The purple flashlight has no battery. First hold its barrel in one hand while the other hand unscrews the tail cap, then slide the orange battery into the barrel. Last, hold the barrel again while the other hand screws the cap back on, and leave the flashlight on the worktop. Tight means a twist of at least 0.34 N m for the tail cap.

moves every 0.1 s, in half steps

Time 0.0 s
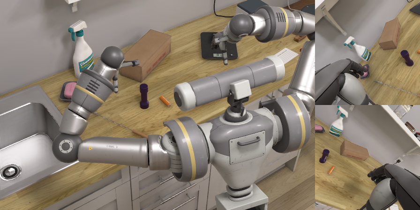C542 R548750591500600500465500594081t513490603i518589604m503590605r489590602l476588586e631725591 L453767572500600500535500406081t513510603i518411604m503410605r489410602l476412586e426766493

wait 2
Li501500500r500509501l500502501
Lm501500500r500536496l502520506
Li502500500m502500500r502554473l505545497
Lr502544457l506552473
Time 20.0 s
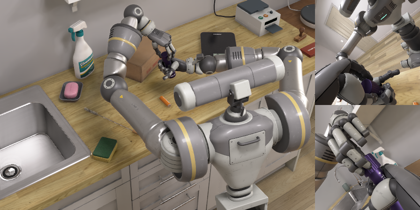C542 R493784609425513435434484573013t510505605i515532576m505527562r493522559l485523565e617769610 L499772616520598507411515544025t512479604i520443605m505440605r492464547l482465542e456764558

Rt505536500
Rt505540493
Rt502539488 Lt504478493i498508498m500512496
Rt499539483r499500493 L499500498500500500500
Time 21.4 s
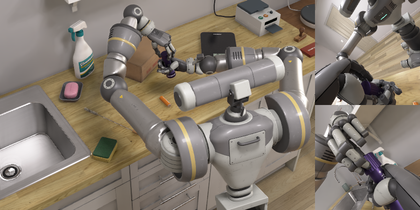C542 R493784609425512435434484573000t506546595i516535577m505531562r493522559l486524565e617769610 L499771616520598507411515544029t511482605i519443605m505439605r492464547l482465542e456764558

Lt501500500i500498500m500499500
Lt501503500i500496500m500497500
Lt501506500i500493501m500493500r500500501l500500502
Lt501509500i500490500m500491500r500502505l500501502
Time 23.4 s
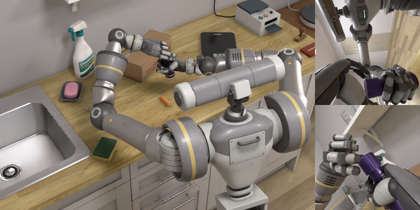C542 R493784609424512436435478573000t505546595i516535577m505531562r493522559l486524565e617772610 L501771618566556550430522568065t512499605i520422605m505422605r492466555l482467550e446786547

R499500498503500501500 L503504501535508470500e502548488
R498498501503500501500 L503504503535508470500
R498500501503500501500 L502504504537508469500
R500500500503500501500 L503504503537510471500
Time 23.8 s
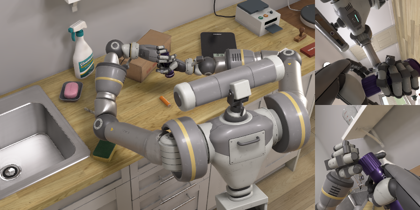C542 R492784609424513437436476573000t505546595i516535577m505531562r493522559l486524565e617773610 L502771619580520557440516579065t512499605i520422605m505422605r492466555l482467550e448797545

R499500498503500503500 L503506503536510471500e534554509
R497500499 L504506505535508470500e551560517
R498500501503502501500 L505506507535508470500e557556521
R499498498504502500500 L504504505532508473500e553542521
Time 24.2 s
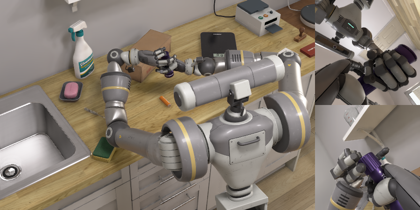C542 R492784609423513438437473573000t505546595i516535577m505531562r493522559l486524565e616775610 L503771619584486552448506585065t512499605i520422605m505422605r492466555l482467550e458809548

R499500498503500501500 L503502503520504485500
hold
hold
hold
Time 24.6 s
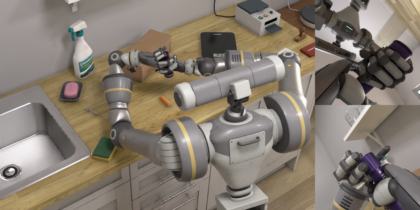C542 R492784609423513437437473572000t505546595i516535577m505531562r493522559l486524565e616776610 L503771619584479550449503586065t512499605i520422605m505422605r492466555l482467550e462811549

L512500508498500501500
L522500516
L528500520498500501500
L528500518
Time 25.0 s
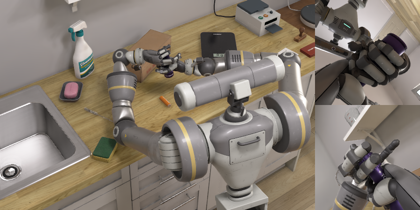C542 R492784609423513437437473572000t505546595i516535577m505531562r493522559l486524565e616776610 L507771622584480550450504586065t512499605i520422605m505422605r492466555l482467550e464811552

R500500500 L516502511
hold
hold
Lt501500499
Lt499507500i498506500m499506500r500504503l502502503
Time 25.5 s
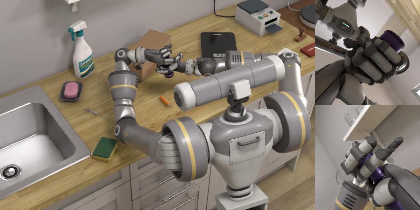C542 R492784609423513438437473573000t505546595i516535577m505531562r493522559l486524565e617776610 L509771624584481550450504586065t512499604i520422605m505422605r492466555l482468550e465810553

Lt498518496i498517500m498515500r500500507l501499507
Li500509502m498510503r499498510l499498509
Li501518498m500518496r499497510l498498509
Li501518496m501517494r499496510l498496509
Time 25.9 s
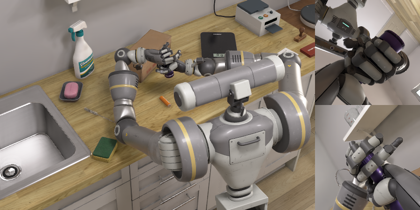C542 R492784609423513438437473573000t505546595i516535577m505531562r493522559l486524565e617776610 L509771624584481550450504586068t510516601i519436607m503436607r491466565l482467559e465810553

Li500518496m501517494r499494510l499495509
Li499517494m500516492r499493510l499494508
Li498516492m500515491r500492510l499493508
Li497515491m501514490r500491509l499493507
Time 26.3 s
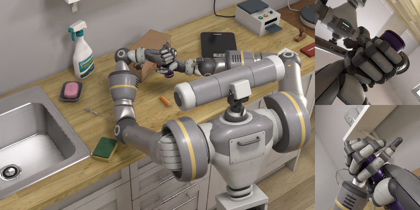C542 R492784610423513438437473573000t505546595i516535577m505531562r493522559l486524565e616776610 L509771624584481550450504586044t510517600i518461598m504461594r490457580l480459571e465810553

Li498514490m501512489r500489508l500494506
Rt506527481 Li498513489m500511488r500491507l500496505
Rt505528480 L501500502i499512488m500510487r500494506l500497504
Rt504528479 Li502511488m500508487r500496505l500497504
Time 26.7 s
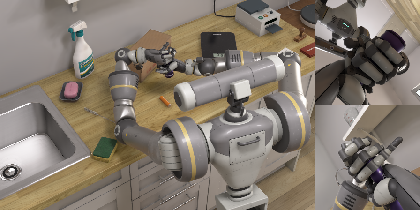C542 R492784610423513437436474572000t504546595i516534577m505531562r493522559l486524565e616775610 L509771624584481550450504586033t510518600i516472589m504473582r490447588l480454577e465810553

Rt504528478 Li501506491m500504489r500497505l500497504
Li500503493m500501492r500497504l500497504
Rt505528478 Lm500499494r500496504l500497503
Lm500499494r500496504l500497503
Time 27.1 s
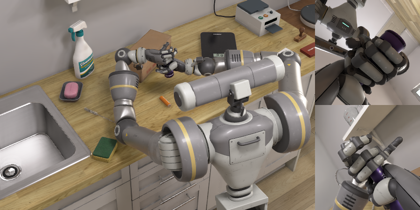C542 R492784610423513437436474572000t502547593i515534577m505531562r493522559l486524565e616775610 L509771624584481550449504586030t510518600i517475581m505476569r490443594l480450583e465811553

Li499502497m500499494r500496504l500497503
Li500502496m500499494r499496504l500497503
Li500502496m500498494r499496503l500497503
Li500502496m500498494r500495503l500496503
Li499502496m500498494r500495503l499496502
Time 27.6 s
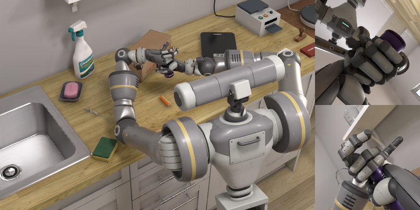C542 R492784610423513437436474572000t501547593i515534577m505531562r493522559l486524565e616775610 L509771624584481550449504586030t510517600i517474579m505475565r489437599l480446587e465811553

hold
hold
Lt500490504i500502497r500499501l500496502
Lt502479504i500502496
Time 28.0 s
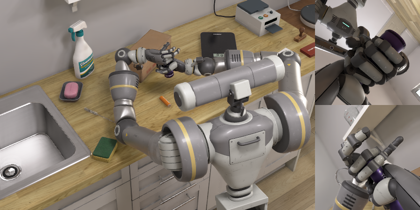C542 R492784610424513437436474572000t501547593i515533577m505531562r493522559l486524565e616774610 L509771624584481550449504586029t510516601i516474577m505475564r490433602l479441589e465811553

Lt504472505l500496502
Lt505462502i499501496l499496501
Lt506459495l499495501
Lt506457486l499495501
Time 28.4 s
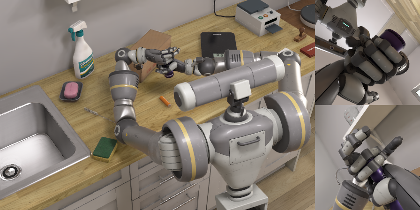C542 R492784609424513437436474572000t501547593i515533577m505531562r493522559l486524565e616774610 L509771624584481550450504586000t515474605i516473575m505475564r490432602l478435591e465810553

Lt507460479l499496501
L500500500499500498500t507464475i500503497l499497500
Lt506469477i499504498
Lt506473479i499504499
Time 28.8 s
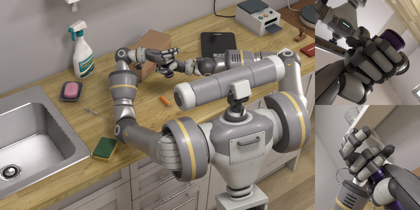C542 R492784609424513437436474572000t501547593i515533577m505531562r493522559l486524565e616775610 L509771624585481550450504586000t517458596i517467571m505474564r490432602l477431591e465810553

Li499504499
Lt505477483i499504499m500500494
L499502503499498498500
L495502504497484497500
L494502507494470496500
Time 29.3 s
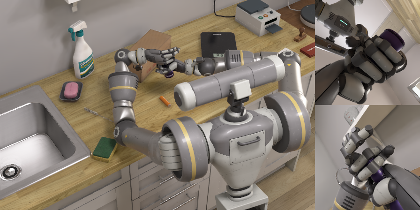C542 R492784609424513437436474572000t501547593i515533576m505531561r493522559l486524565e616775610 L509771624580482557443505582000t518456595i517466570m505474564r490432602l477431591e465811552

L492502506494464496500
L491502508492462497500
L491504508491462495500e481528456
L490504507493464494500e481526456
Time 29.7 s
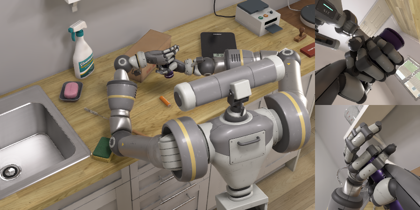C542 R492784609425513436435474571000t501547593i515531576m505531561r494522559l486524565e616773610 L506771627564484575425509565000t518455595i517465570m505473565r490432602l477431591e461817544

L493504503495474493500
Lt504478484i499505499
Li499504498
R500496504 Li499503497
Ri500501501 Lt505477483i500507495
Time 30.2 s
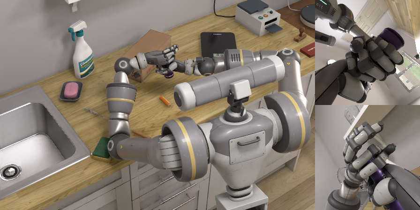C542 R492784609425513435434475571000t501547593i515531575m505531561r494522559l486524565e616773610 L506771627559484579421510561000t517454595i517464570m505473565r490432602l477431591e459818542

Li500504490
Lt505477482
Lt505477481
hold
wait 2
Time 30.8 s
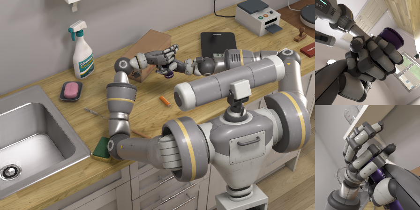C542 R492784609424513436435475571000t501547593i515531576m505531561r494522559l486524565e616773610 L506771627559484579421510561000t518453595i517463570m505473565r490432602l477431591e460818542

hold
hold
hold
Lm500499493
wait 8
L495506502494478496500
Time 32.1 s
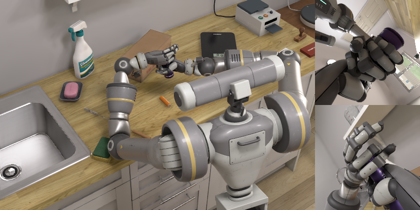C542 R492784609424513436435475572000t501547593i515531576m505531561r494522559l486524565e616774610 L505771627558485580420510559000t518452594i518463570m505472565r490432602l477431591e460818542

R500498504505508502500 L491506504491464495500
L490506502492460492500
R500496504503508503500 L490506502492458491500
R498500501500500500500 L499500503500498500500
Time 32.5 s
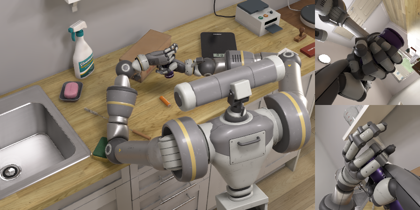C542 R492784609423513437436475573000t501547593i515531576m505531562r494522559l486524565e616776610 L504771628549487586414511550000t518452594i518462570m505471565r490432602l477431591e458820538

R500500500
L499498498
hold
hold
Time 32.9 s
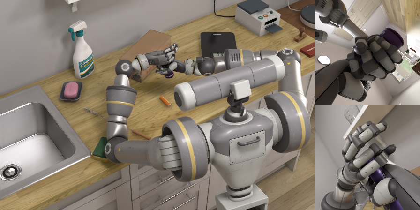C542 R492784609425514436434475571000t501547593i515531576m505531562r494522559l486524565e616772610 L504771628549487586414510550000t518452594i518462570m505472565r490432602l477431591e457819538

R499486503 L499486503
R501468502 L500468500
R500454500 L500454500
R501448502 L500448500
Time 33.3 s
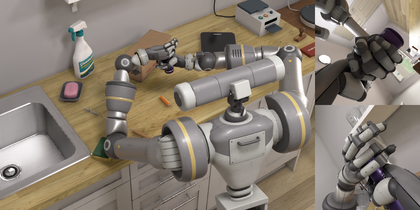C542 R492778609425514436435475571000t501547593i515531576m505531562r494522559l486524565e616768610 L504765628549487586414510550000t518452594i518462570m505472565r490432602l477431591e456816540

R501440502 L501440502
R501436502 L501436502e488462518
R499440503 L500440500
R498448501 L498450501
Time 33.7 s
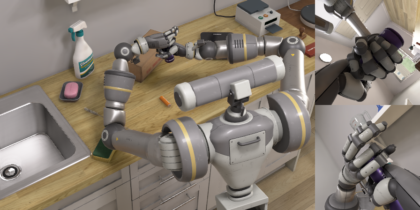C542 R492765609425514436434475571000t501547593i515531576m505531562r494522559l486524565e616758609 L504751627549487586414510550000t518452594i518462570m505472565r490432602l477431591e454808545

R499464503 L499466503
R499476503 L501478502
L500488500
hold
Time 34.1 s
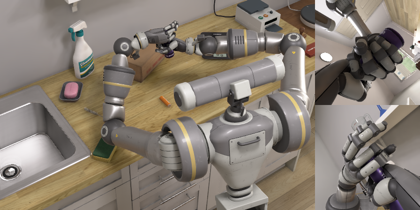C542 R492759609425514436435475571000t501547593i515531576m505531562r494522559l486524565e616753608 L504746627549487586414510550000t518452594i518462570m505472565r490432602l477431591e454805547

hold
R500500504501506502500 L495502504497482497500
L492502506494468496500
R500498500502506504500 L490502502491464495500
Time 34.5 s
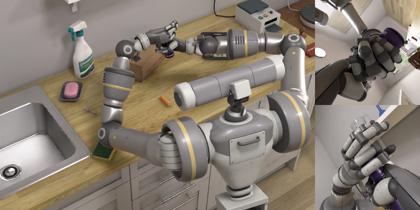C542 R492759609424514437436475572000t501547593i515532577m505531562r494522559l486524565e617754608 L503746628536489593408512537000t518451594i518462569m505472565r490432602l477431591e452805544

R499496503502508504500 L488502503491462495500e461484460
R500498504501508502500 L488502503492462497500
R500498504503508503500 L487502501494464496500t504478480
R500498504503510503500i499498498 L489502500494464496500
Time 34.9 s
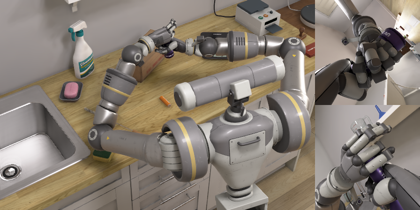C542 R491760609422514439438473574000t501547593i516533578m505531562r494522558l486524565e617759609 L500747629511494599402516512000t518450594i518461569m505471566r490432602l477431591e444800537

R501498506501510502500 L489504500493464499500
R501498506501508502500 L489504500493462499500t504478481m500500493
R501498506503508501500 L488502498492462497500
R501498506503508501500 L488502498492464497500m500499493
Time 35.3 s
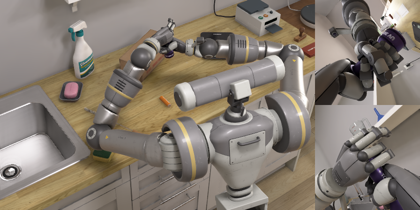C542 R491759609419514443441473576000t501547593i515533577m505531562r494522559l486524565e617767610 L497747629488499599402516488000t518450594i518461569m505471565r490432602l477431591e443799536

R500498504500508500500 L489504496492466497500
L492502497497478497500
L497500497499492498500
hold
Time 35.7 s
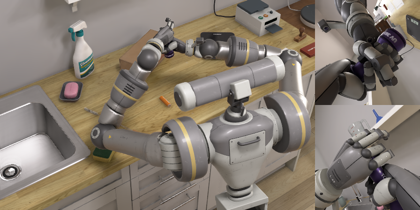C542 R491759610418515445444472578000t501547593i515533577m505532562r494522559l486524565e617773610 L495748628472502596406517472000t518450594i518461569m505471565r490432602l477431591e446801539

hold
R502500504 Lt503483486i499505494m500500495
Lt501494496i500502498m500500498
Lt500501500i500501500m500499500
Li500500499
Li500500499
Lt500499499i500500499m500499499
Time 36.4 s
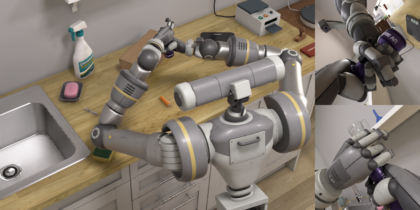C542 R491759610417515446444472578000t501547593i515533577m505532562r494522559l486524565e617773610 L495748628471502596406517471000t518453595i518460571m505471567r490432602l477431591e446802539

Lt498510505i500498513m500495514r500521491l503518497
Lt496526508i501481530m500480529r501532474l506535481
Lt495537508i502469531m500468533r502529468l505533472
Li502469519m500471520r502515469l503519469
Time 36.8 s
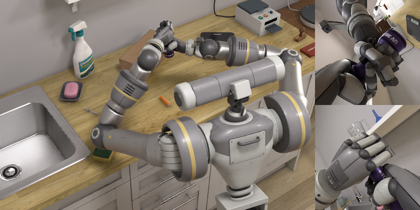C542 R491759610417515445444473578000t501548593i515533577m505532562r494522559l486524565e617773610 L495748628471502596406517472014t514475603i519445599m504454595r491462579l482463575e446802539

Lt498519502i501477506m501476508r501505480l501505478
Lm501485503r500501490l500500488
Lm501490503r500501494l501500495
Li500499500r500499497
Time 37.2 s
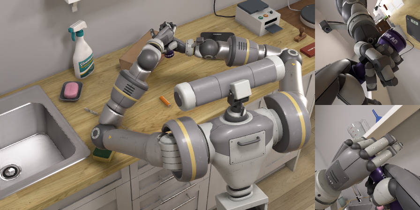C542 R491759610418514445444473578000t501548593i515533577m505532562r494522559l486524565e617773610 L495748628472502596406517472055t512494605i520422605m505430604r491467560l482468553e446802539

Li500501500m500498501r500499497l500500498
Li500502500r500499497
Li500502500r500500498
Li500502500
Li500503500l500499499
Li500503500
R502500499 L500502500497500499500
